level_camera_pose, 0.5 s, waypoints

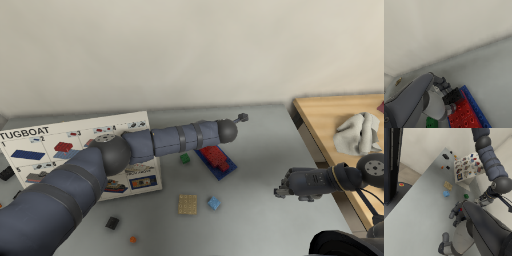R 291 553 161, 0 100 1, -99 0 14, 22, tips 17 21 106, 17 72 107, 6 43 74, -10 40 66, -21 39 59. L 47 613 413, -1 100 3, 57 3 -82, 26, tips 15 -27 124, 24 -67 125, 6 -67 125, -10 -43 56, -22 -41 51. Base. Camera 665, 0 79 61, 100 0 0
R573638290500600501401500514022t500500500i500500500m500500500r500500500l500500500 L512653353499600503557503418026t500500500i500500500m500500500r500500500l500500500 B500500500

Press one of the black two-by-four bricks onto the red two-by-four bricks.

R572638290500600501401500514023m500501500 L512654353500600503557503418011t502472490i497514496m499515493 B500500501
